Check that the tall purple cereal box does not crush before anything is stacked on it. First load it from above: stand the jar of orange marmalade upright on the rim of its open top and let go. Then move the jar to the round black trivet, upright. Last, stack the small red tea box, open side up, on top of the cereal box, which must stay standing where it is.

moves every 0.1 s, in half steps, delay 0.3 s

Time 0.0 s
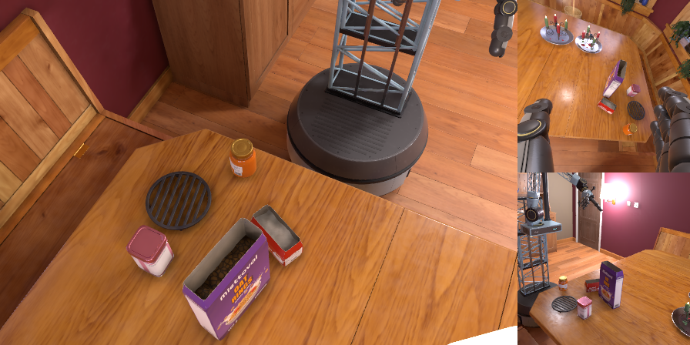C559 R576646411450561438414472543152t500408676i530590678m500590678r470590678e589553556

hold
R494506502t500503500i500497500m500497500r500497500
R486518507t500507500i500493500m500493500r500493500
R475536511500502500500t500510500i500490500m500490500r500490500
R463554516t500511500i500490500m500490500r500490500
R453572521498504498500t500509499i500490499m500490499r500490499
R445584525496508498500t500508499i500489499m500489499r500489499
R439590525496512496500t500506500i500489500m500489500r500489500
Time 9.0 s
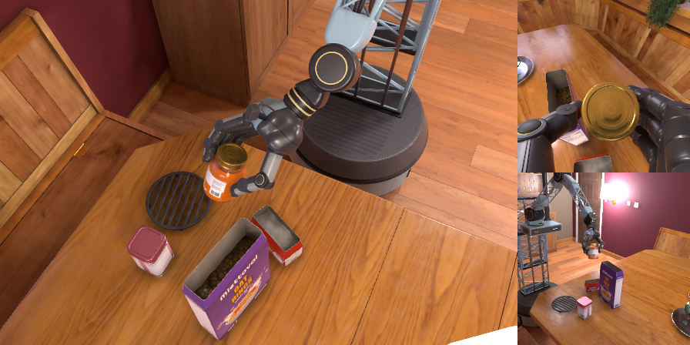C559 R479700368429560463453500588062t500461675i530539677m500547678r470539677e569590478

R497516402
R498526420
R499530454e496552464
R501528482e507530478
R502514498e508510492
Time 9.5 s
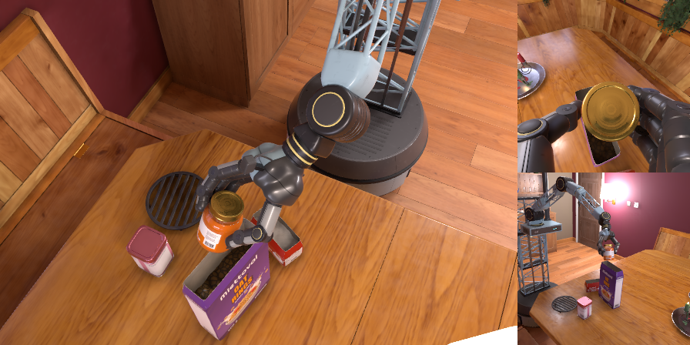C559 R478702342430561463453500588062t500461675i530539677m500547678r470539677e560608466

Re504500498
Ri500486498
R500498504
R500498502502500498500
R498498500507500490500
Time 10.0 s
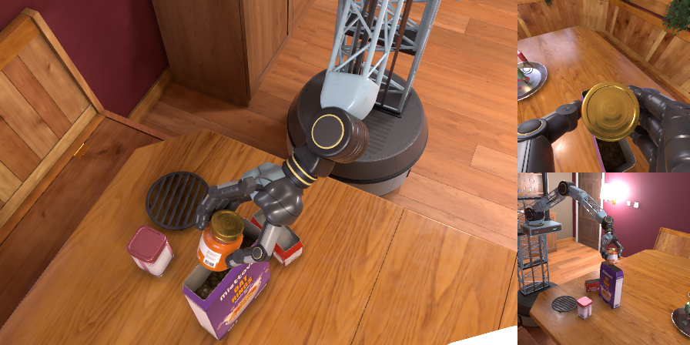C559 R478706339430560462453500588062t500461675i530539677m500547678r470539677e561612463

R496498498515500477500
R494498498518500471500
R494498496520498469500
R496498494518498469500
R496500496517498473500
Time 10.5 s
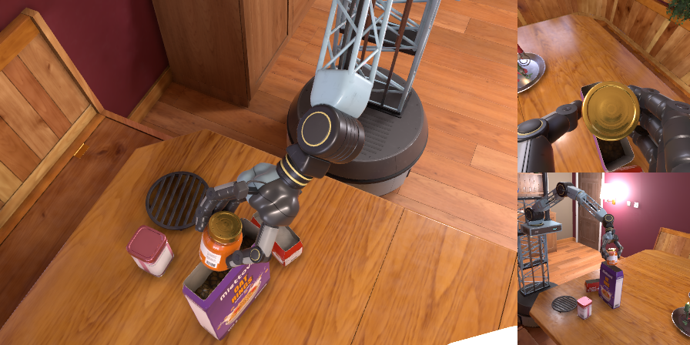C559 R477707339438572468453499588062t500461675i530539678m500547678r470539677e550614465

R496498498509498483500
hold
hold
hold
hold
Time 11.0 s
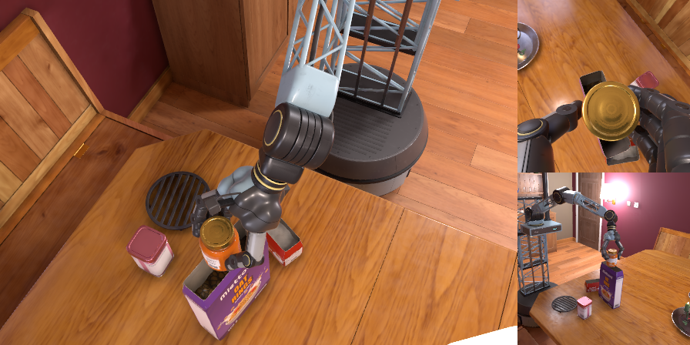C559 R477708338452585476452497588063t500461675i530539678m500547678r470539677e539624464

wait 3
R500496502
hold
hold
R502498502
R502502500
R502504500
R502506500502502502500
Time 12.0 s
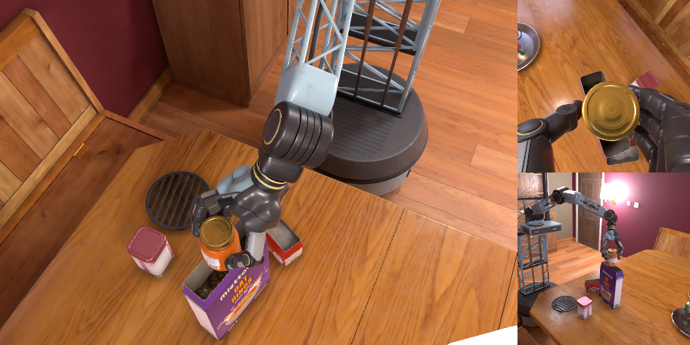C559 R477708338452585476452498588063t500461675i530539678m500547678r470539677e539623464

R502506502
R502504500
R500502502
R500500502
R502502502
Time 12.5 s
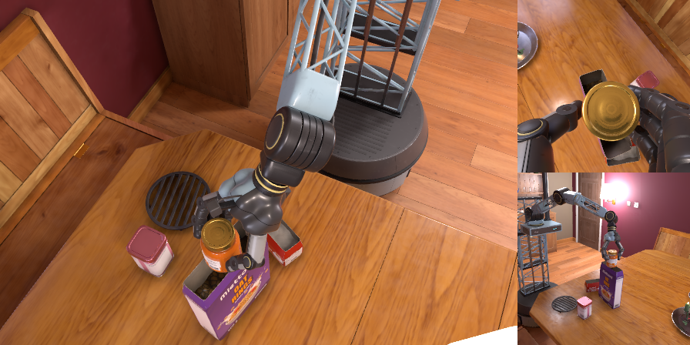C559 R477710338452585477453496588063t500461675i530539678m500547678r470539677e540625463

R502502502
R500502502
R500500500
R500496500
hold
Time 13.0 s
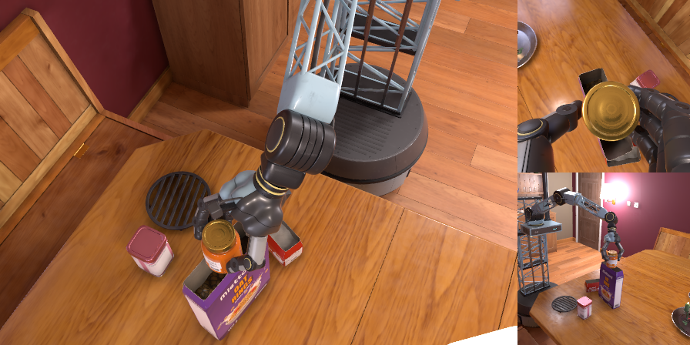C559 R477711338452584477453496588063t500461675i530539678m500547678r470539677e540625463

R500496502m500479496
hold
hold
hold
R500498500t500516497i500493499m500489499r500492499
Rt500501500i500499500m500499500r500499500
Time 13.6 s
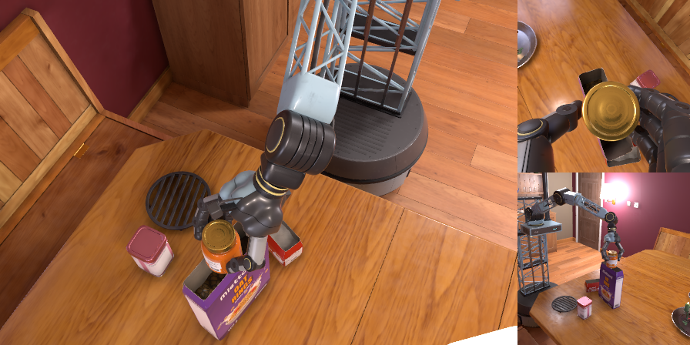C559 R477711338452585477453496588062t500461675i530539678m500547678r470539677e540625463

Rt500499500i500501500m500501500r500501500
hold
Rt500500499i500501500m500501500r500501500
R500500502i500502500m500501500r500501500
Rt500496500i500505500m500505500r500506500
Rt500489500i500509500m500508500r500510500
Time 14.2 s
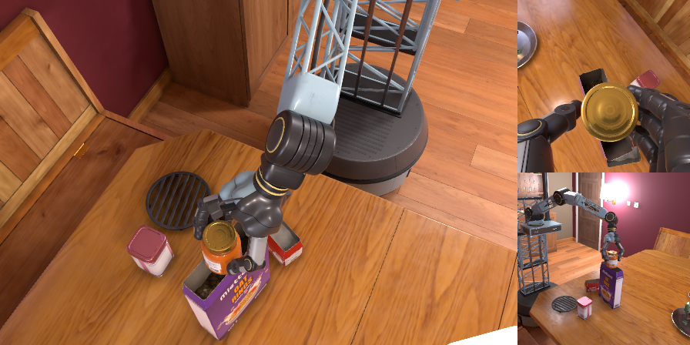C559 R477711338451584477453496588067t500458675i530540678m500548678r470540678e540625463

Rt500486500i500510500m500509500r500510500
Rt500491500m500505500
Rm500501499
Rt500499501m500499500
R502494502t500497501i500504501m500502500r500504501
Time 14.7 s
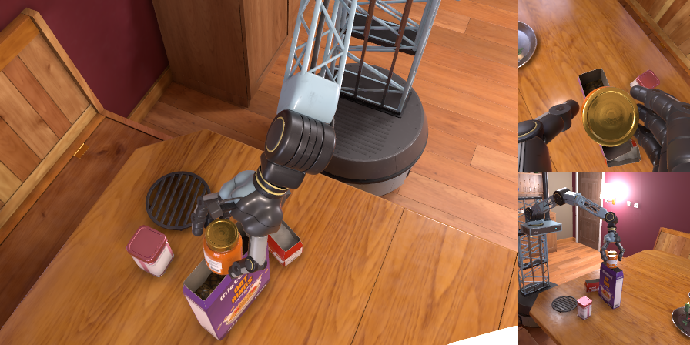C559 R477711338451584477453496588087t500447675i530550678m500557678r470550678e540625463

R506486504t500493500i500507500m500506500r500508500
R508478506496500504500t500491500i500510500m500509500r500511500
R510474505493500510500t500490500i500510500m500509500r500510500
R514474507489500517500t500493500m500505500
R516476507485500523500i500503500m500501500
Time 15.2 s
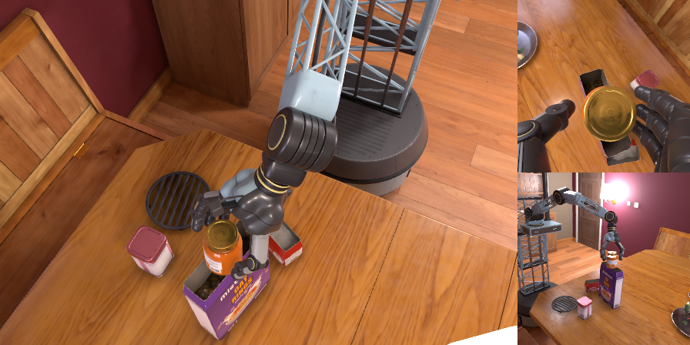C559 R478709339451584477453497588097t500441676i530557678m500561678r470557678e541623464

R514478507481500527500m500498500
R512478505481500527500
R512478507485500523500
R510480505489500519500
R508484506493500512500
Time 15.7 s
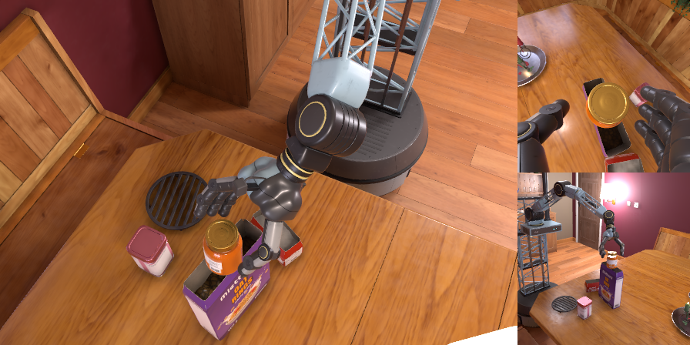C559 R481702340436569466452499588106t500435676i530563678m500565678r470564678e553609467

R504492502496500506500
hold
hold
hold
hold
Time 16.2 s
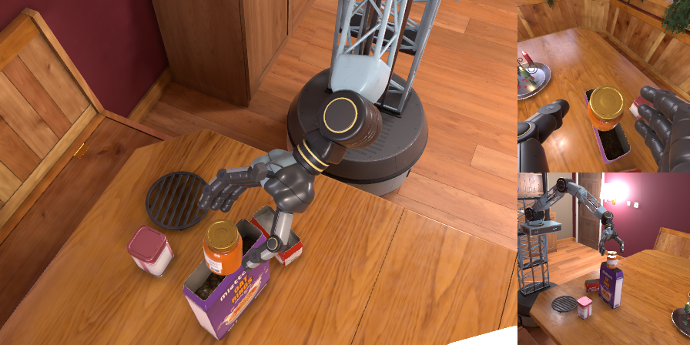C559 R482699341430560462452500588106t500434676i530563678m500564678r470564678e561606467

R502510504t500502500i500499500m500498500r500499500
R500526506t500505500i500495500m500495500r500496500
R496544504e509516485
R490552501i500495500m500495500r500495500e507526482
R486548495i500495500m500495500r500495500
R482538493t500503500i500495500m500495500r500495500
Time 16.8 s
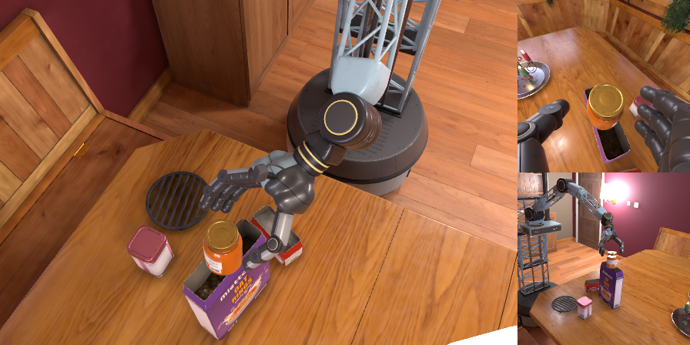C559 R483702341430560462452500588101t500437676i530561678m500562678r470562678e562607466

R481524491t500507500i500495500m500495500r500495500
R486518493t500503500i500495500m500495500r500495500
R492510496t500503500m500496500r500496500
Rt500502500r500497500
Rt500503500
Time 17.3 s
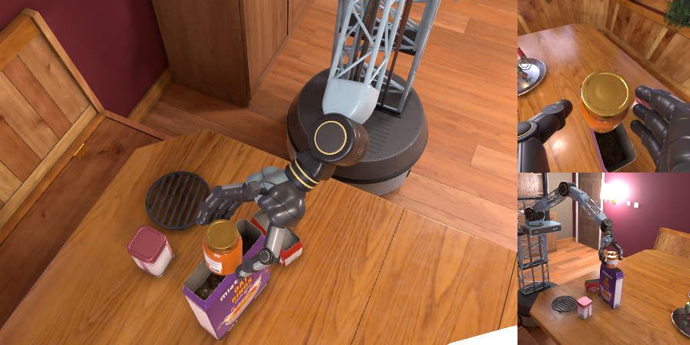C559 R479712340430560462452500588089t500442676i530554678m500555678r470555678e560614462

Rt500505500i500498500m500497500r500497500
Rt500505500i500495500m500495500r500495500
Rt500505500m500495500r500495500
Rt500505500i500495500m500495500r500495500
Rt500505500i500495500m500495500r500495500
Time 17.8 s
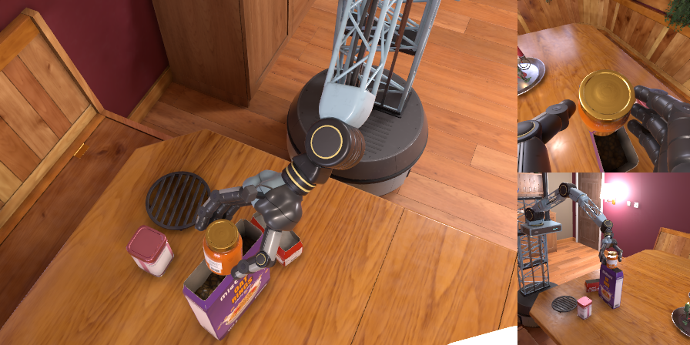C559 R478713340430560462452500588080t500446676i530550678m500550678r470550678e560615462

Rt500505500i500495500m500495500r500495500
Rt500505500i500495500m500495500r500495500
Rt500505500i500495500m500495500r500495500
Rt500505500i500495500m500501500r500495500
Rt500499500i500495500m500501500r500495500
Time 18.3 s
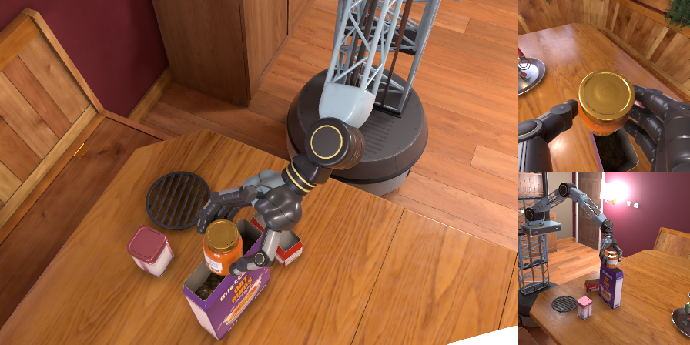C559 R478713340430560462452500588067t500453676i530543678m500544678r470543678e560615462

Rt500499500i500495500r500495500
Ri500500499r500495500
Rt500513498i500495499m500494499r500495499
Rt500527494i500489497m500487498r500490497
Rt500536490i500483497m500482497r500484496
Ri500482496r500483496
Rt500534490i500481496m500481497r500482496
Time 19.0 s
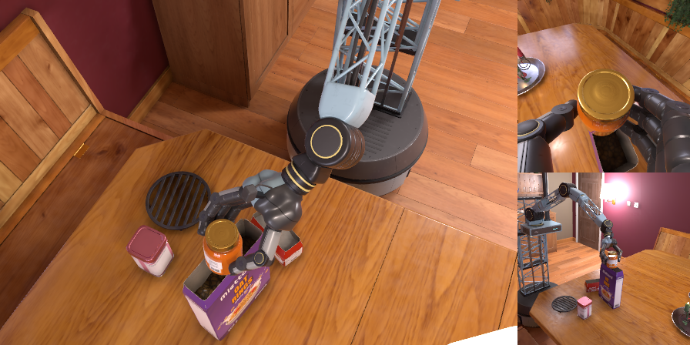C559 R478713340430560462452500588063t500456676i530538678m500543678r470537678e560615462

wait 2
R500488500
R500474500
R496454506
R491440517
R474442543
R458462570
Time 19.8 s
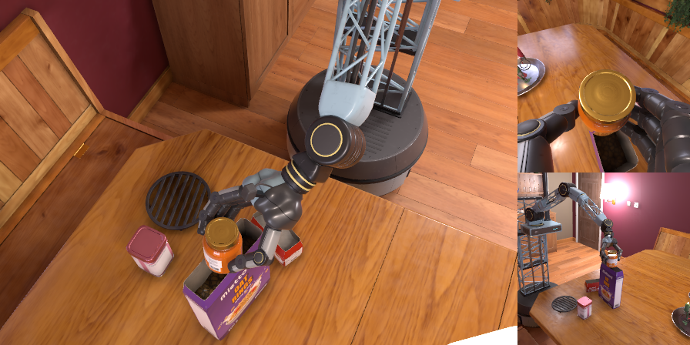C559 R478709340430560462452500588063t500456675i530538678m500542678r470537678e559612463

R447490587500502498500e496450538
R447518591502504498500e497466526
R453544583502504498500
R454558577502504498500
R456568573502504498500
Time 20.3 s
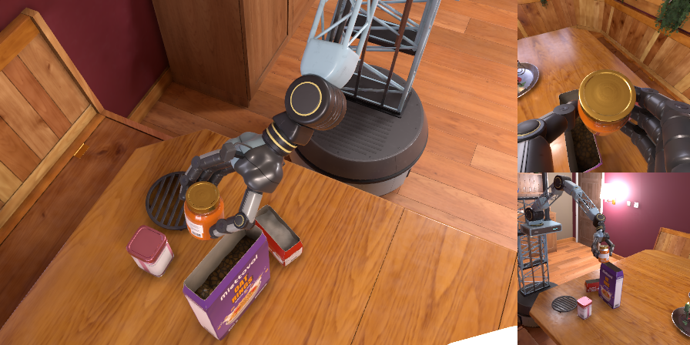C559 R468704357430561463453500588063t500456675i530538678m500542678r470537678e558600473

R460574568504506498500
R462578566504506498500
R462578566502504498500e505530474
R462578566502504498500e506534472
R462576566502504498500
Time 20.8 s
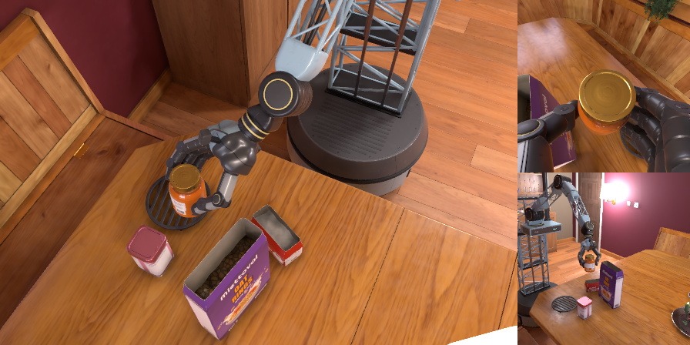C559 R456722376430563466456499590063t500456675i530538678m500542678r470537678e557603471

R462576566502506498500
R460578568502506498500
R462576564502504498500
R462580564502504498500
R465582560
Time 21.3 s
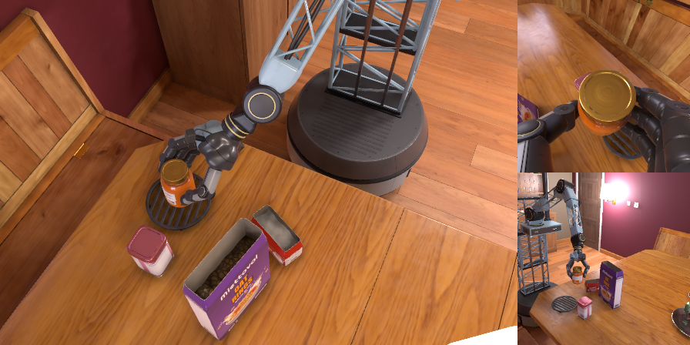C559 R446743393430565470460499592063t500456675i530538678m500542678r470537678e554612465

R469586554502502498500
R478582539
R487574523
R495554510
R500534504
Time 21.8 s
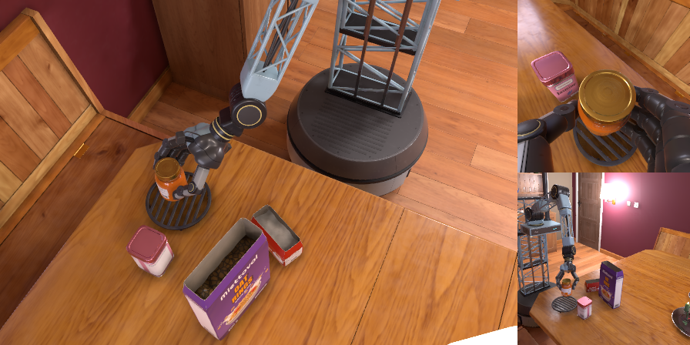C559 R438766407431567473462498592063t500456675i530538678m500542678r470537678e535622467

R500514502
hold
R502498500
hold
hold
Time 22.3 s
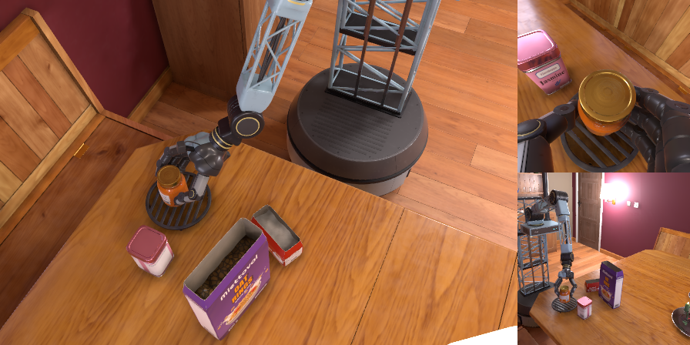C559 R437775409431567473462498592063t500456675i530538678m500542678r470537678e530628466

hold
R500498502
R500502502
R502506500
R502508500
R502506500
R500506502
R500506500
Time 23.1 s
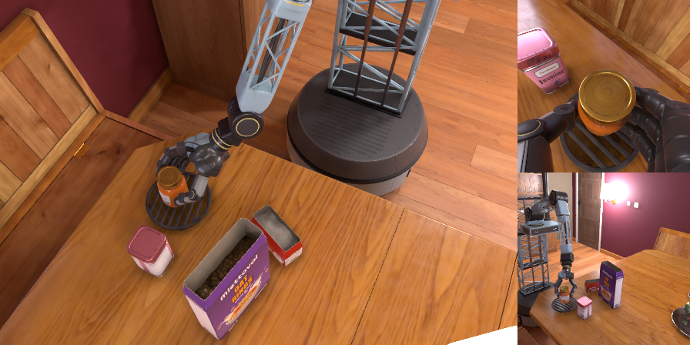C559 R437776409431567473462498592063t500456675i530538678m500542678r470537678e529629466

R500506500
R500504500502500502500
R500506502
R502506500
R502504500
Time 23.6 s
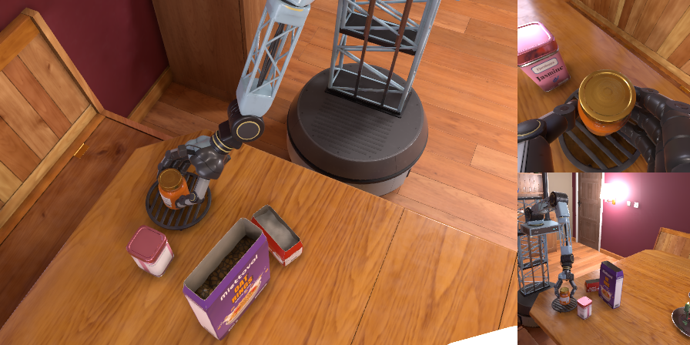C559 R437779409431567473462498592063t500456675i530538678m500542678r470537678e529632465

R502502500
hold
R500502502
R500502502
R502496500
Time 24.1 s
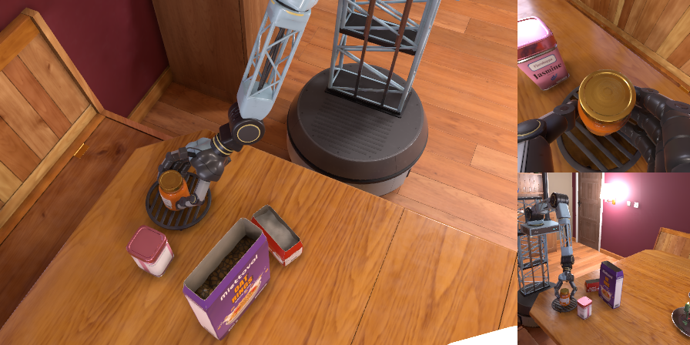C559 R437780408431567474462497592063t500456675i530538678m500542678r470537678e529633464

R502496500
hold
hold
hold
hold
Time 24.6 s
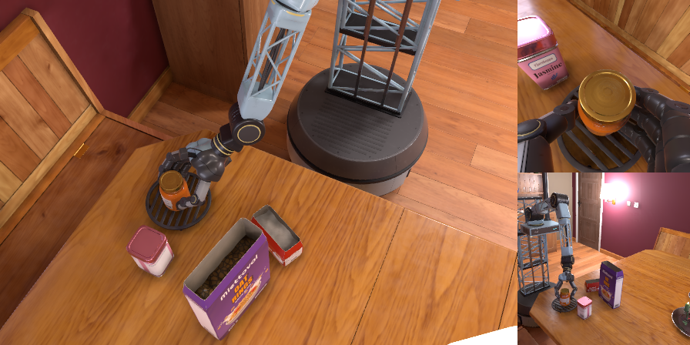C559 R437780408431567474462497592063t500456675i530538678m500542678r470537678e529633465

R500500500t500529493i500484497m500484497r500485497
Rt500512498i500493499m500493499r500493499
Rt500499500i500500501m500500501r500501500
Ri500501500m500501500
Rm500501500r500501500
Rt500501500i500501500m500501500r500501500
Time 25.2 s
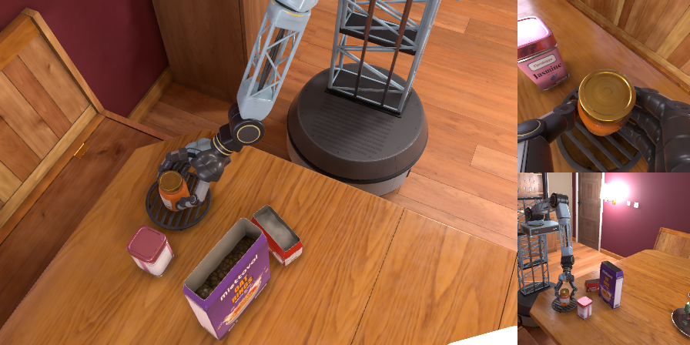C559 R437780408431567474462497592064t500455676i530539678m500543678r470537678e529633464

Rt500499500i500502500m500502500r500502500
Rt500496500i500507500m500505500r500507500
Rt500495500i500508500m500504500r500509500
Ri500505500m500502500r500507500
Rt500499500m500499500r500503500
R502498502t500497500i500503500m500503500r500504500
R502496502t500494500i500507500m500506500r500507500
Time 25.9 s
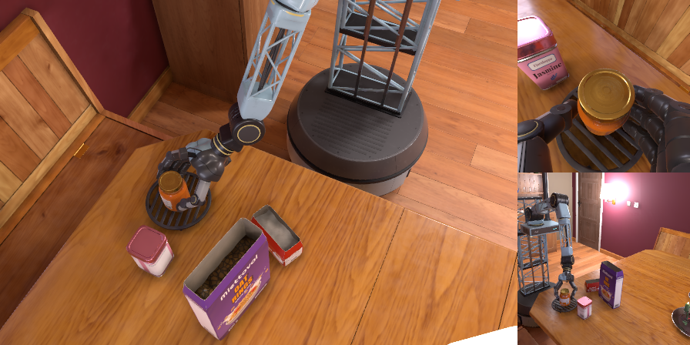C559 R437780409431567474462497592075t500450676i530547678m500548678r470546678e529633465

Rt500491500i500510500m500510500r500510500
Rt500489500i500511500m500511500r500512500
Rt500488500i500511500m500511500r500512500
Rt500492500r500508500
hold
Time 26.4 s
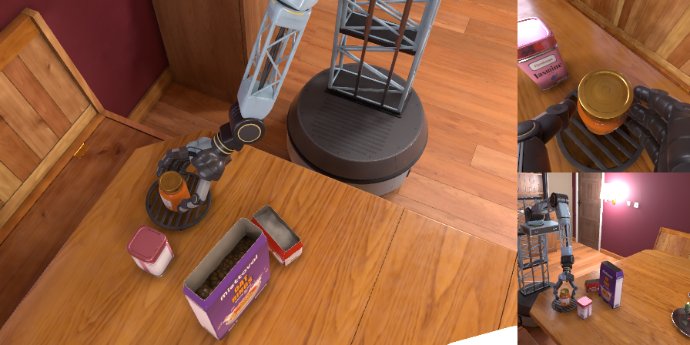C559 R437780409431567474462497592091t500442676i530556678m500556679r470556678e529633465

Rt500501500i500501500m500501500r500501500
R506492502t500503500i500497500m500497500r500497500
R514480505t500506500i500499500m500499500r500499500
R527462511t500511500i500497500m500497500r500496500
R539444518500498500500t500501500r500498500
R543436520500488500500t500501500
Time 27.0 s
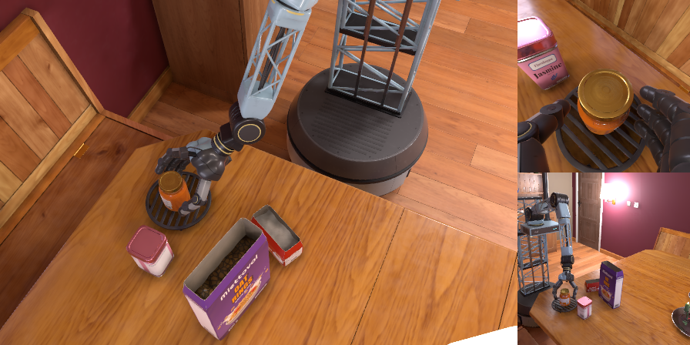C559 R438779409431567473462497592102t500437676i530562678m500562678r470562678e530631465

R541438520498476500500t500506500i500495500m500495500r500495500
R533448518496468500500t500498500i500500499m500500499r500499500
R527458515496462500500t500496500i500501500
R527468511496460498500i500502500m500502500r500502500
R526472507496460498500
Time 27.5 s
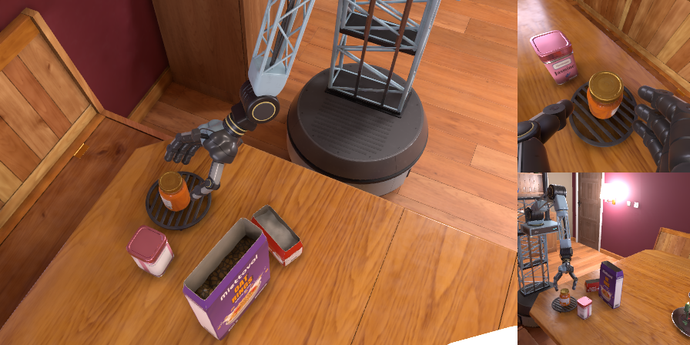C559 R448765413434567465452498587091t500444676i530558678m500558678r470558678e528613477

R526472505496460500500
R528476504496460500500
R530478502496460498500
R530482500496460498500
R532484496494460500500
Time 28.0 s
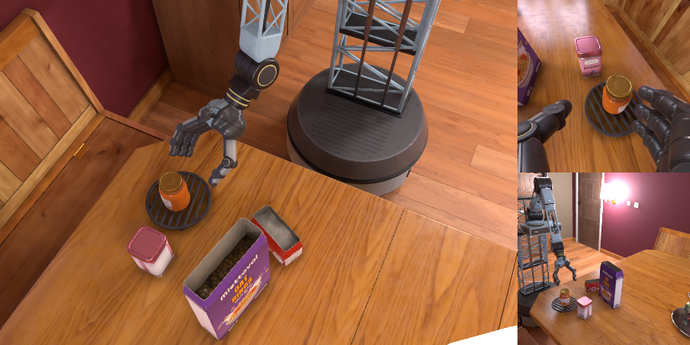C559 R456757414449565443425499566098t500439676i530560678m500560678r470559678e513605496

R534490494494460500500
R534494492496460498500
R533498488496460498500
R531502486496460498500
R531506486496460498500e430550572
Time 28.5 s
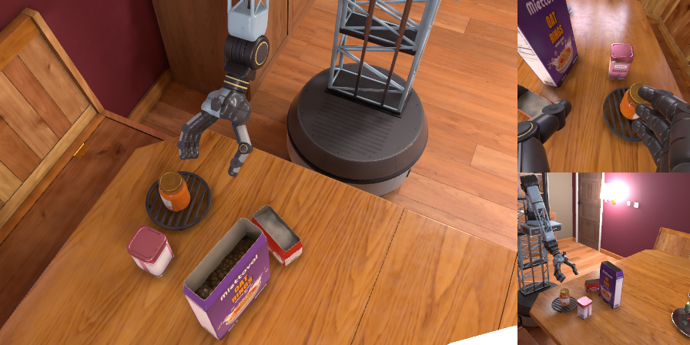C559 R465753413472563428407501537098t500438676i530560678m500560678r470559678e499605514

R529508486496462498500e428558574
R527508486496464498500
R523508487494468500500
R517506489496474500500e443572563
R513506489496478500500e460558544
